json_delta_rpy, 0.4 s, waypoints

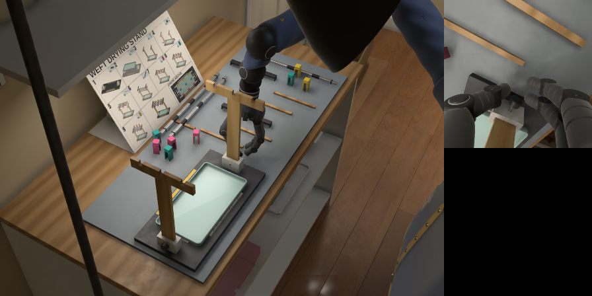R 707 -261 54, 2 21 -98, -95 -30 -8, 23, tips 0 -24 176, 15 22 178, -15 22 178. Base. Camera 248 908 1318, 29 -64 -71, -91 -41 0

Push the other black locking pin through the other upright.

{"arm": {"position": {"x": 10.3, "y": -1.5, "z": -1.5}, "rotation": {"roll": 2.3, "pitch": -0.4, "yaw": 0.0}, "thumb": {"thumb_x": 0.0, "thumb_y": -0.2, "thumb_z": 0.0}, "index": {"index_x": 0.0, "index_y": 0.1, "index_z": -0.1}, "middle": {"middle_x": 0.0, "middle_y": -0.3, "middle_z": 0.0}}}
